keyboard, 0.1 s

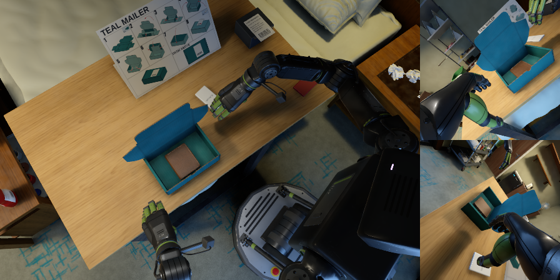R 71 974 427, -16 98 14, -74 -3 -67, 78, tips 15 0 125, 21 93 126, 4 94 125, -13 94 122, -27 91 108. L -132 951 53, -10 98 18, 46 20 -87, 80, tips 15 1 125, 21 -94 125, 4 -94 125, -13 -94 122, -27 -93 108. Base. Camera 1125, 0 95 30, 100 -1 0

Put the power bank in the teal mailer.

R> a8 f1 w19 i1 q1 j1
